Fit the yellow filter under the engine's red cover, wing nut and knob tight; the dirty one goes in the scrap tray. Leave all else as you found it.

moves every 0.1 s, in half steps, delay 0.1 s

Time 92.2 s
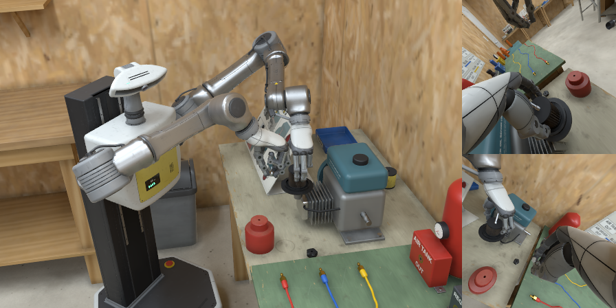C530 R516678537500600500599500512007t516537634i525560636m506560635r489546560e415645491 L539708585500600500495500600062t512489634i525410635m507410635r489456571e524643696

Rt498516494 Lt501496500i500505500m500505500
Rt498516494 Lt501496500i500505500m500505500
Rt498516494 Lt500501500i500505500m500505500
Rt497511497i499494498m500495498 Li500501500m500505500
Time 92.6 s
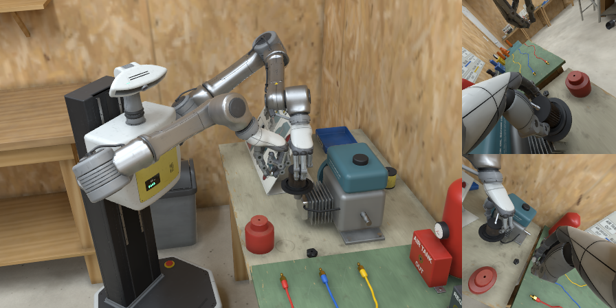C530 R516678537500600500599500512007t516537634i525560636m507560635r489546560e415645491 L539708586500600500495500600053t513486634i525416635m507416635r489456571e524643696

Rt497510497 Lt500496500i500501500m500501500
Rt497511497 Lt501487499i500504499m500502499r500500498
Rt497511497 Lt502480498i500507499m500505499r500500497
Rt497511497 Lt501482497i499508499m500507498r500500497
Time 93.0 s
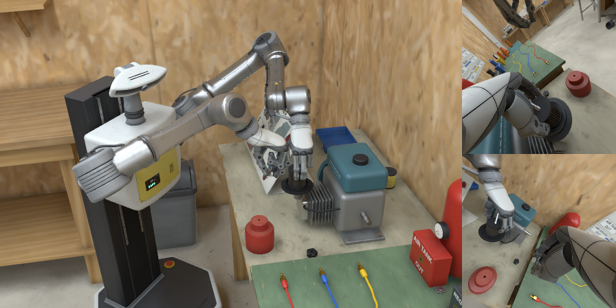C530 R516678537500600500599500512007t516536634i526559636m507561635r489546560e415645491 L539708585500600500495500600051t513485634i525418635m507418635r489456570e524643696

Rt497511497 L497494500t501481497i499510499m499509498r500500497
Rt497512496 L497490500t501482497r500500497
Rt497512496 L497478500t501482497r500500497
Rt497511496 L497464500t501482497m500508498r500499497
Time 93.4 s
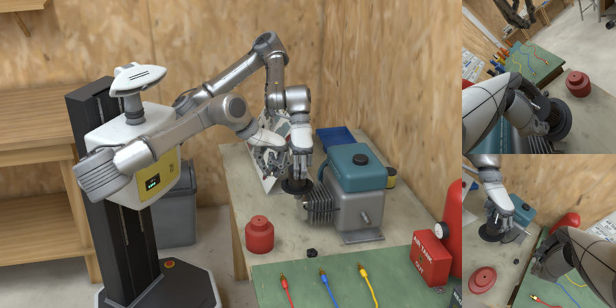C530 R516678537500600500599500512007t516536634i526559636m507561635r489546560e415645491 L539708586500600500495500600049t513484634i526418636m506418635r489456566e523643697

Rt497511496 L497442500t501482497r500499497
Rt497511497 L497422500t501482497r500499497e489478494
Rt497511497 L497408500t501482497i499510498e486474491
Rt497511497 L497406500t501482497r500499498e487476490
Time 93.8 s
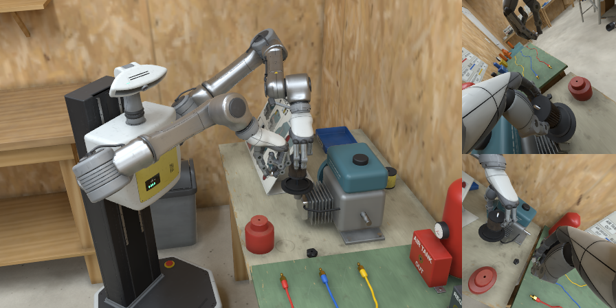C530 R516678537500600500599500512007t516536634i526559636m507561635r489546560e415645491 L539696585500600499495501600049t513484634i526418636m507418635r489455562e521640697

Rt497511497 L500410506t501482497e487478490
Rt497511497 L504410513t501482497r500499499
Rt497511497 L514430540501498499500t501482497
Rt497511496 L526460572500496500500t501482497
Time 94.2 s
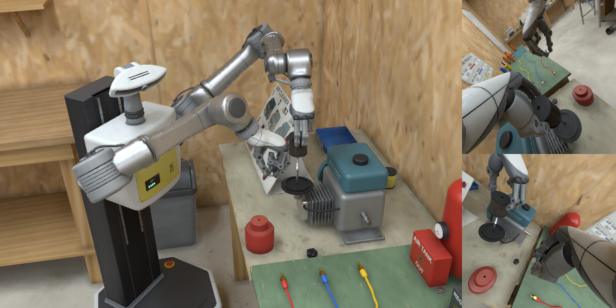C530 R515678537500600500599500512007t516536634i526559636m507561635r489546560e415645491 L540676587500600499495501600049t513484634i526418635m507419635r489454560e518635697

Rt497511496 L536484594501494501500t501482497
Rt497511496 L539494602501494501500t501482497e483524562
Rt497511497 L539498602500494500500t501482497e480524562
R497498500t497511497 L539498599501494499500t501482498e481526558
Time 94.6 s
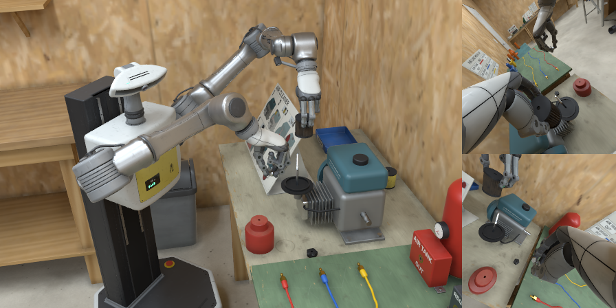C530 R516678537500600500599500512007t516536634i526559636m507561635r489546560e415645491 L547671605500600500491500600049t513484634i526418635m507419635r489453560e515639710

Rt497511497 L540500601503492500500t501482498e483528551
Rt497511497 L540500601503492500500t501482497e481528547
Rt497511497 L540500601503494500500t501481497e483526542
Rt497511497 L540500601503494500500t501481497e483522537
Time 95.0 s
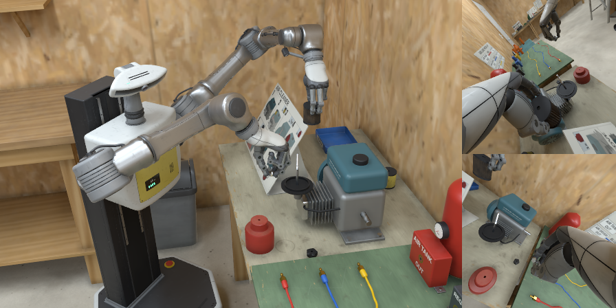C530 R516678537500600500599500512007t516536634i526559636m507561635r489546560e415645491 L557671627500600499486501599049t513484634i526418635m507419635r489453560e510646723

Rt497511496 L539500599501494499500t501482497
Rt497511496 L537498598501494499500t501482497
Rt497511496 L539498599503494500500t501482497
Rt497511497 L539498599501494501500t501481497
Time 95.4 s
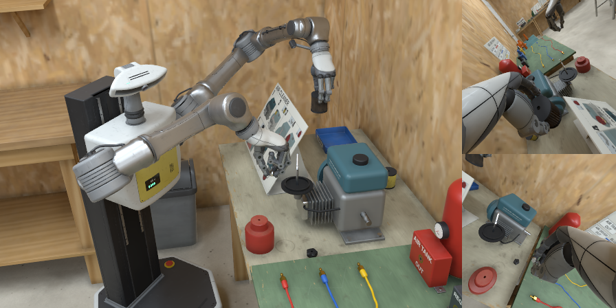C530 R516678537500600500599500512007t516536634i526559636m507561635r489546560e415645491 L566671649500600499482501598049t513484634i526418635m507419635r489453560e506651731

Rt497511497 L539498599501494501500t501481497
Rt497511497 L540498601501492499500t501482497
Rt497511497 L539498599503492497500t501482497
Rt497511497 L539498599503494500500t501482497
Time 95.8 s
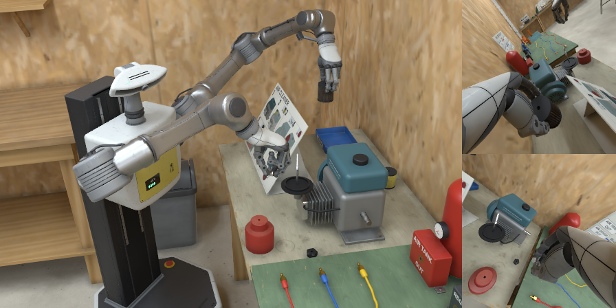C530 R516678537500600500599500512007t516536634i526559636m507561635r489546560e415645491 L575671670500600499477501597049t513484634i526418635m507419635r489453560e503655736

Rt497511497 L539498599503494500500t500481497e504494493
Rt497511496m499494497 L540498598501494499500t500481497
Rt497511496 L536508594501494499500t500482497
Rt497511497 L533528588503494500500t500482497
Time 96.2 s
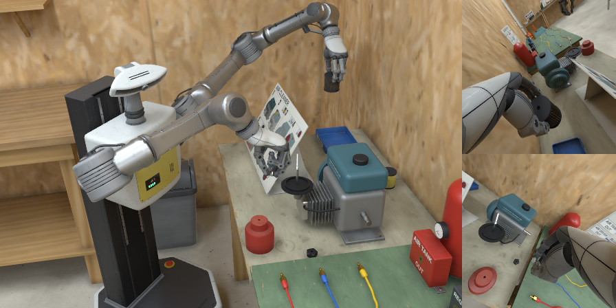C530 R516678537500600500599500512007t516536634i526559636m507560635r489546560e415645491 L584671692500600499473501596049t513484634i526418635m507419635r489453560e503655736

Rt497511497 L525556565503494500500t500482497
Rt497511497 L512586533t500481497
Rt497511497 L504602510t500481497
Rt497511497 L499604501t500482497
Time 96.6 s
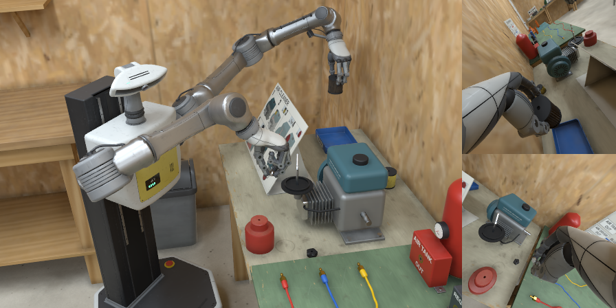C530 R516678537500600500599500512007t516536634i526559636m506560635r489546560e415645491 L590683706499600499469501595049t513484634i526418635m507419635r489453560e503658737

Rt497511497 L496606499501500499500t500482497
Rt496511497 L496606499t500482497
Rt496511497 L499604499t500481497
Rt496511497m500495498 L499598499t500481497
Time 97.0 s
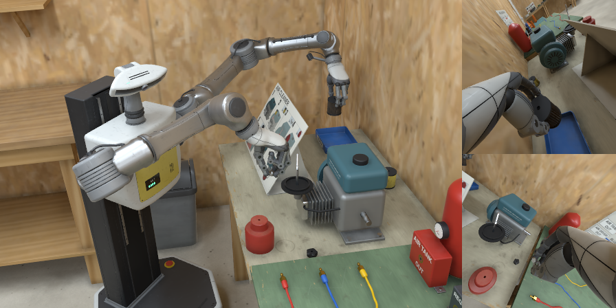C530 R516678537500600500599500512007t516536634i526559636m506560635r489546560e415645491 L590707707499600500469500595049t513484634i526418635m507419635r489453560e500663742

Rt496511496 L496580499t500482497m501508498
Rt496511496 L496552499t500482497
Rt496511497 L496526499t500482497m500508498
Rt496511497 L497508497t500481497
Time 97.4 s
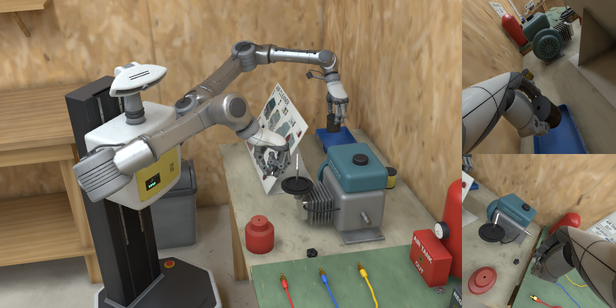C530 R516678537500600500599500512007t516536634i526559636m506560635r489546560e415645491 L591725707499600500469500595049t513484634i526418635m508419635r489453560e500665742

Rt496511497 Lt500481497
Rt496511497 Lt500481497
Rt496511497 L497496500t500481497
Rt496511497 Lt500481497
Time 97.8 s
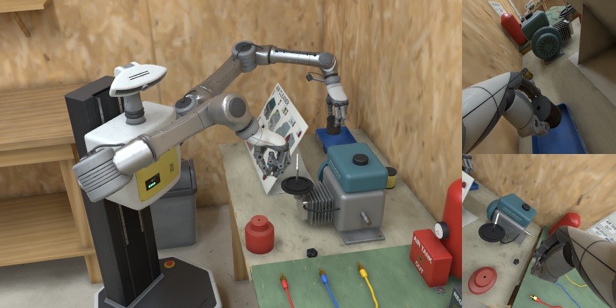C530 R516678537500600500599500512007t516536634i526559636m506560635r489546560e415645491 L590726707500600500469500595049t513484634i526418635m507419635r489453560e501665742

Rt496511497 Lt500481497
Rt496511496 Lt500481497
Rt496511496 Lt500481497
Rt496511497 L496496499t500481497
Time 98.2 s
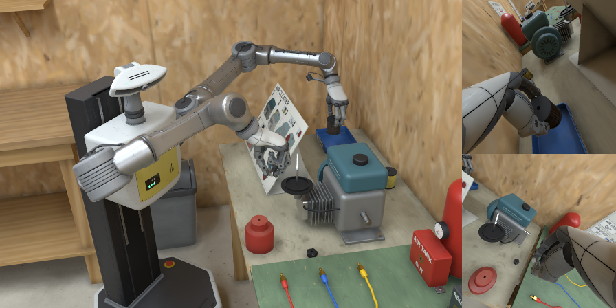C530 R516678537500600500599500512007t516536634i526559636m506560635r489546560e415645491 L590726707500600500469500595049t513484634i526418635m507419635r489453560e501665742

Rt496511497 Lt500481497
Rt496511497 L497496497t500481497
Rt496511497 L497496497t500481497
Rt496511497 Lt501481497
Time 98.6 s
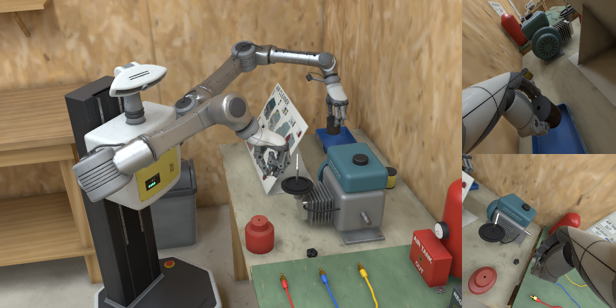C530 R516678537500600500599500512007t516536634i526559636m506560635r489546560e415645491 L590726706500600500469500595049t513484634i526418635m507419635r489453560e500665742

Rt496511497 L497502500t501481497i498510498
Rt496511496 L494526500t501481497
Rt496511496 L493550501t501481498
Rt496511497 L494560503t501481497
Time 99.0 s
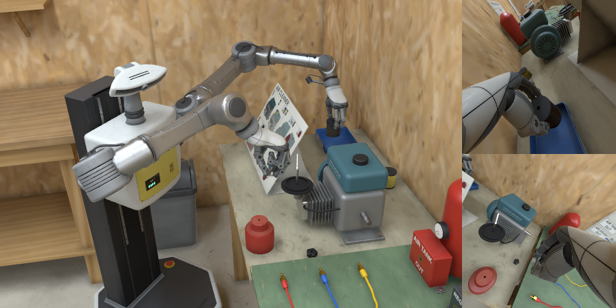C530 R516678537500600500599500512007t516536634i526559636m506560635r489546560e415645491 L590730706500600500469500595049t513484634i525418635m507419635r489453560e501666742

Rt496511497 L496562501t501481497i499510499
Rt496511497 L496554499t501481497
Rt496511497 L496542499t501481497
Rt496511496 L497522500t501482497
